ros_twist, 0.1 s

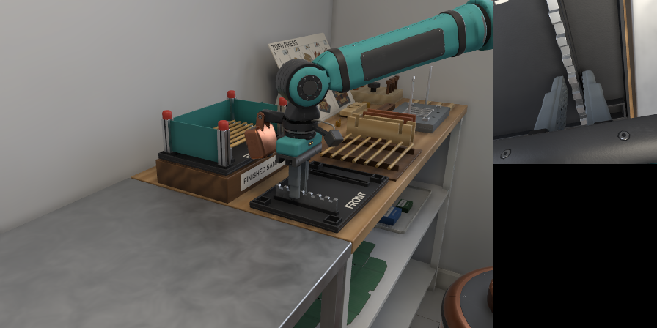R 433 608 42, 0 0 -100, -19 98 0, 19. Base. Camera -117 1295 439, 67 -65 -36, -70 -71 -1

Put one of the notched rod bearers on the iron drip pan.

twist: {linear: {x: 0.000, y: -0.002, z: 0.021}, angular: {x: 0.00, y: 0.00, z: 0.00}}
gripper: {position: 0.019}
cmd_vel: {linear: {x: 0.000, y: 0.000}, angular: {z: 0.00}}
